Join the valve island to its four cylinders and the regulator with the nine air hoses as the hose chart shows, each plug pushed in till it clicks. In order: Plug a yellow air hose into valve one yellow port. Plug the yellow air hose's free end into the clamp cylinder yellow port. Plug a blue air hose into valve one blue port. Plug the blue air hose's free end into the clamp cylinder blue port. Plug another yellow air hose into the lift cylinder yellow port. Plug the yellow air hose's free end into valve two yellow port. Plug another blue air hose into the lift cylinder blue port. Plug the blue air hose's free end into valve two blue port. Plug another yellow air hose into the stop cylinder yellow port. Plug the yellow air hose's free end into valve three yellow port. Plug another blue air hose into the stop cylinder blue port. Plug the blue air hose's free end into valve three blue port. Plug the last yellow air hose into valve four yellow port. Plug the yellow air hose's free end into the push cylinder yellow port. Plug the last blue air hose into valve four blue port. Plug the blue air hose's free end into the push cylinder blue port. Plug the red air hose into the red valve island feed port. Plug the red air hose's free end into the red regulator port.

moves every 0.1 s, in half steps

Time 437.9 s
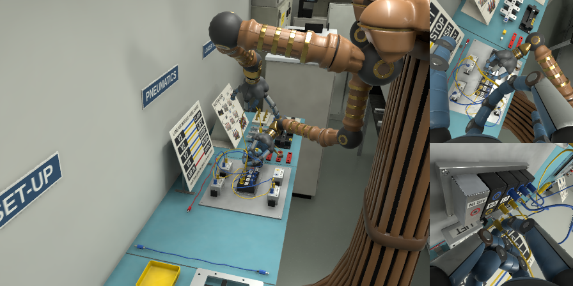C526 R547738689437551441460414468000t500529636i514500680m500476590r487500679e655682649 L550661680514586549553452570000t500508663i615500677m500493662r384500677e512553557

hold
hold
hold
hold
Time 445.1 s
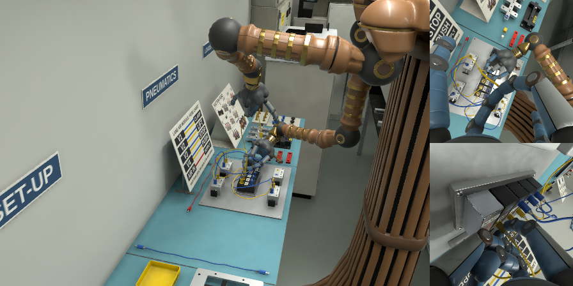C526 R548746689437549440460413470000t500529636i514505680m500476590r488506678e652682651 L550667680514586549553452570000t500508663i615500677m500493662r384500677e512558558

hold
hold
hold
Ri508500501r492500501
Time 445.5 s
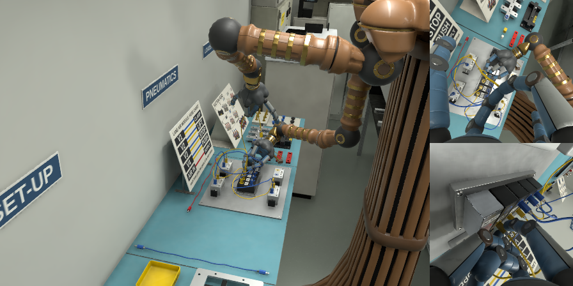C526 R548746689437549440460413470000t500529636i515505680m500476590r488506678e652682651 L550667680514586549553452570000t500508663i615500677m500493662r384500677e512558558

hold
R502504496i508500500r492500500
Rt500508482i508499500r492499500
Rt500509479i508499500r492499500
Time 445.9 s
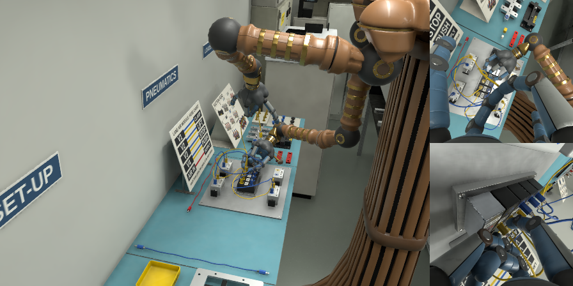C526 R548747689437550440460414470000t500529636i523505680m500476590r479506678e653682651 L550667680514586549553452570000t500508663i615500677m500493662r384500677e512558558

Rt500510477i505499501r491499500
Rt500511476
Rt500511474
Ri499500500
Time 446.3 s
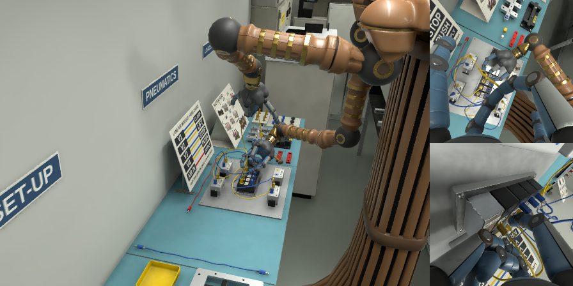C526 R548747689437550440460414470000t500530636i528504681m500477590r471505678e653682651 L550667680514586549553452570000t500508663i615500677m500493662r384500677e512558558

Ri500498499m500501513r499498501
Ri501497499r500496501
Ri502497499
Ri502498499
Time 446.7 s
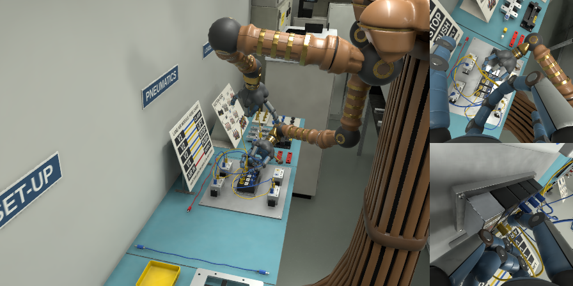C526 R548747689437550440460413470000t500530636i528501680m500477590r470502679e653682651 L550667680514586549553452570000t500508663i615500677m500493662r384500677e512558558

Rr500499500
Rm500501513r500499500
hold
Rm500501513
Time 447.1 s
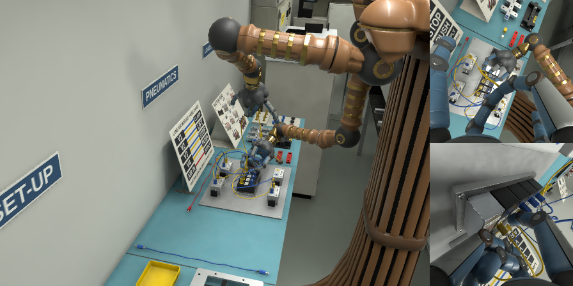C526 R548747689437550440460413470000t500530636i530500679m500477589r470500679e653682651 L550667680514586549553452570000t500508663i615500677m500493662r384500677e512558558

Rt500511473
hold
hold
R508490505
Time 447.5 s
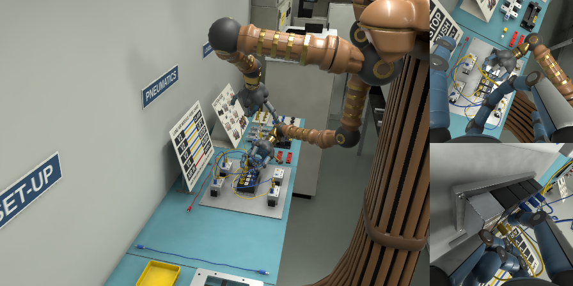C526 R548747689437550440460413470000t500530636i530500679m500477590r470500679e653682651 L550667680514586549553452570000t500508663i615500677m500493662r384500677e512558558

R518476514
R522456517
R520436513
R515424509
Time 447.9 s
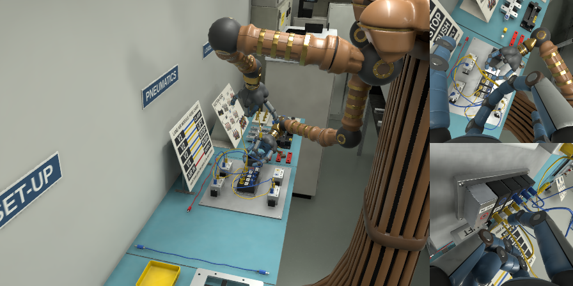C526 R552738692437550441460414470000t500531636i530500679m500478589r470500679e654682649 L550667680514586549553452570000t500508663i615500677m500493662r384500677e512558558

R510418505m500501513
R509416504
R508416505
R507414503 L504498495
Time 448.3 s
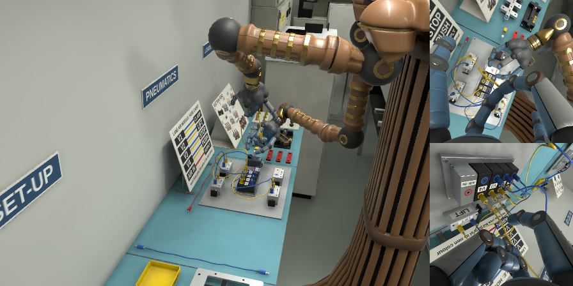C526 R554720694437551441459414470000t500530636i530500679m500478590r470500679e656682648 L550667680514586549553451570000t500508663i615500677m500493662r384500677e512558558

R507412503 L507500493500498500500
R511414503 L511500491
R517416501 L516502488499496498500
R534430491501496502500m500500512 L522504482499494498500
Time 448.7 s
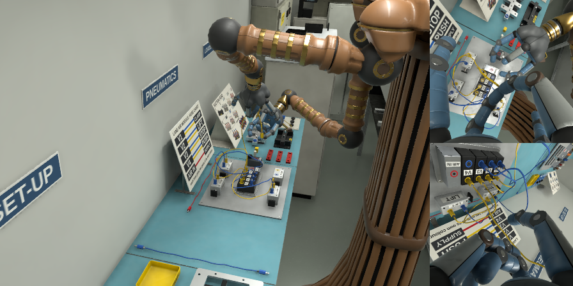C526 R557702695437551441459414469000t500531636i530500679m500478589r470500679e655682649 L552667679514586549551451571000t500508663i615500677m500493662r384500677e512558557

R555448478504494500500 L527504479499494498500
R570464468506492499500 L530504477500494496500
R575474465505492497500 L532506476500494496500
R570482468503492498500 L530506477498494497500e499508498
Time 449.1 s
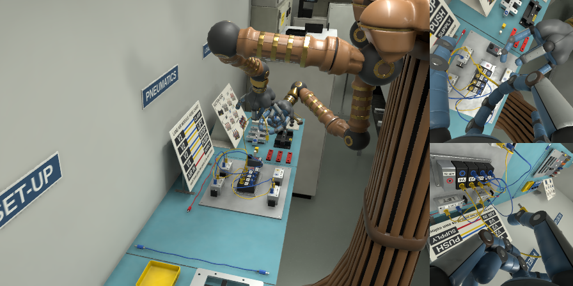C526 R570693690441555441459416464000t500530636i530500679m500478589r470500679e662681643 L558669674514586549547451574000t500508663i615500677m500493662r384500677e511560555

R560486472503492498500e541492486 L528506480
R555488475503492498500e552492496 L524506482499496498500
R560486472505492497500e561492495 L528506480498494497500
R570482468506492499500e568486488 L530504477498494497500
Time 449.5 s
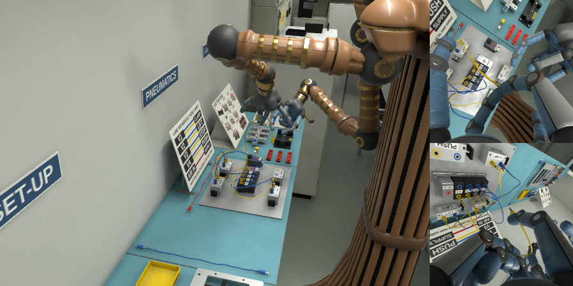C526 R583691684445558440459419459000t500531636i530500679m500478589r470500679e674679640 L563670671513587548543451576000t500508663i615500677m500493662r384500677e511563554

R565482460506494499500e578480489 L531506474500494496500
R550484455505494497500e582476496 L529506475500494496500
R520488457e568478507 L525504480498494497500
R492494465500498500500e547484515 L521502485499496498500
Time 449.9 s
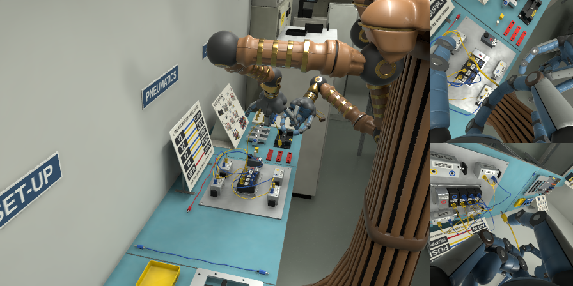C526 R593688676448562441459421454000t500530636i530500679m500478589r470500679e691674638 L569672666514587548538450578000t500508663i615500677m500493662r384500677e510567552

R485500476e525492513 L516504488499498498500
L509504492499498498500
L506500494
L506498494
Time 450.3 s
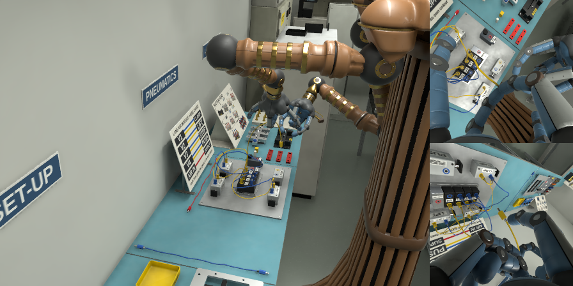C526 R591688673448562441460421454000t500531636i530500679m500478589r470500679e695673640 L571673665514587548536451579000t500508663i615500677m500493662r384500677e510569551

hold
R502498496
hold
hold
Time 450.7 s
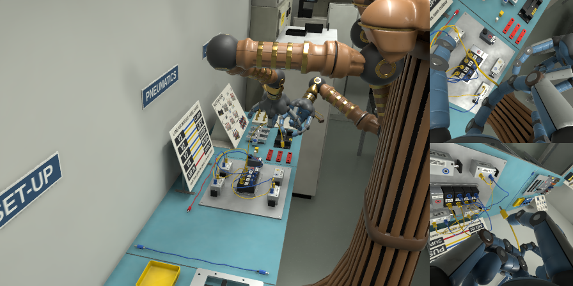C526 R591688673448561441460421454000t500531636i530500679m500478589r470500679e695673640 L572672664514587548536451579000t500508663i615500677m500493662r384500677e510569551

hold
hold
hold
hold
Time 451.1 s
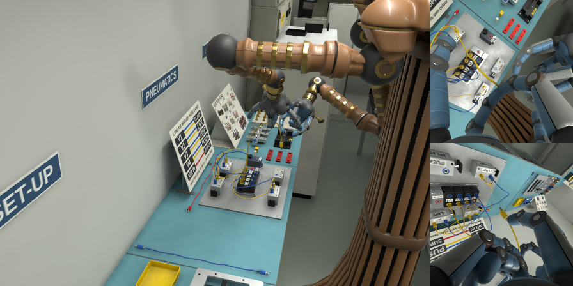C526 R591688673448561441460421454000t500530636i530500679m500478589r470500679e695673640 L572672664514587548536451579000t500508663i615500677m500493662r384500677e510569551

hold
hold
hold
hold
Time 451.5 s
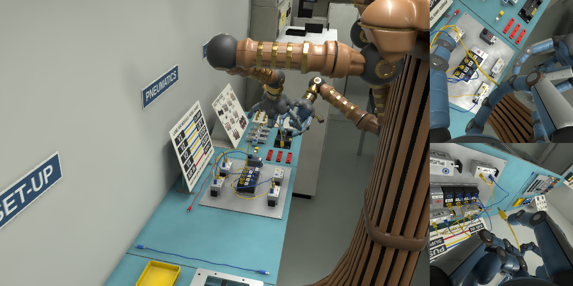C526 R591688673448561441460421454000t500531636i530500679m500478589r470500679e695673640 L572672664514587548536451579000t500508663i615500677m500493662r384500677e510569551

hold
hold
hold
hold
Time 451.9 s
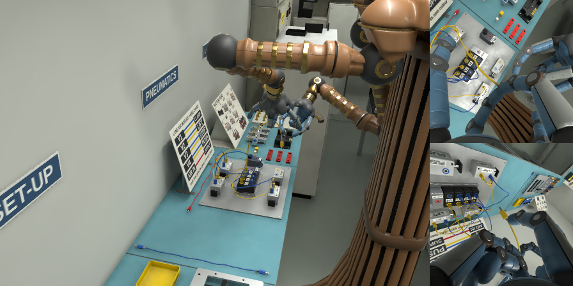C526 R591688673448561441460421454000t500530636i530500679m500478589r470500679e695673640 L572672664514587548536451579000t500508663i615500677m500493662r384500677e510569551

hold
hold
hold
R490510480500500493500e508498516
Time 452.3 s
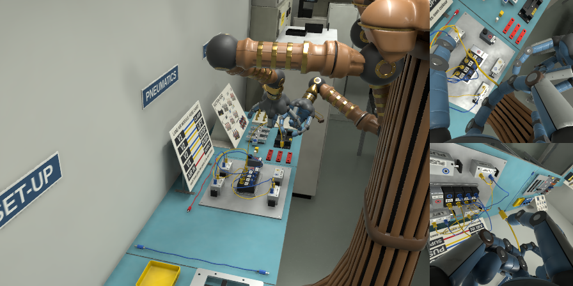C526 R591688673448561441460421454000t500531636i530500679m500478589r470500679e695673640 L572672664514587548536451579000t500508663i615500677m500493662r384500677e510569551

R476522465500500486500e516496533
R471526461499500484500e515494540
R474522462499500487500e512496538
R475518464500500493500e505498523
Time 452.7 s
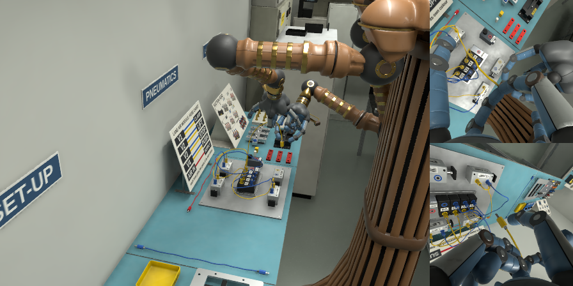C526 R586693666455566440451425454000t500530636i530500679m500478589r470500679e698672647 L572672664514587548536451579000t500508663i615500677m500493662r384500677e510569551

R478514469
R487506480
hold
hold
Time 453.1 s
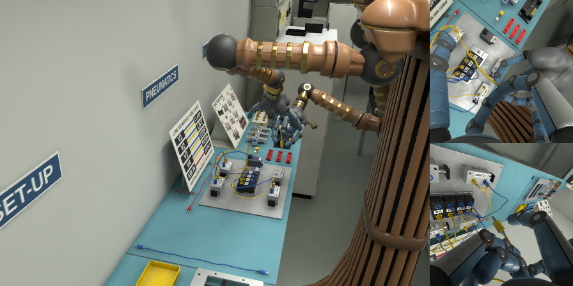C526 R582695662456567440451426454000t500531636i530500679m500478589r470500679e698672648 L572672664514587548536451579000t500508663i615500677m500493662r384500677e510569551

hold
hold
hold
hold
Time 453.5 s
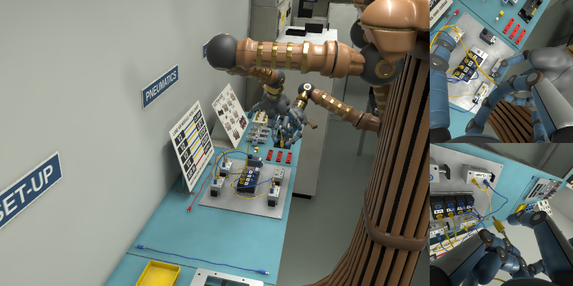C526 R582695662456567440451426454000t500530636i530500679m500478589r470500679e698672648 L572672664514587548536451579000t500508663i615500677m500493662r384500677e510569551

hold
hold
hold
hold
